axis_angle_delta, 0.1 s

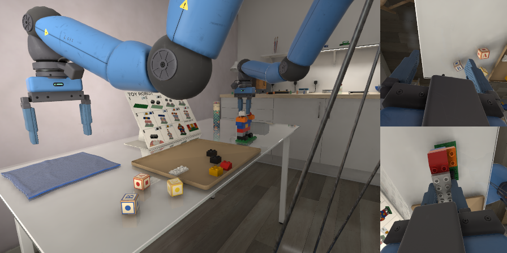R 544 -457 148, 0 0 -100, -99 -13 0, 30. L 509 372 183, 0 0 -100, 0 -100 0, 94. Base. Camera -17 484 276, 70 -69 -19, -70 -71 -3

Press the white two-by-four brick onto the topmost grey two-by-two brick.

right position: 0.0 0.0 -0.7; rotation: -0.51 -0.86 -0.08 0.1; gripper: 0.1
left position: 0.0 0.0 0.0
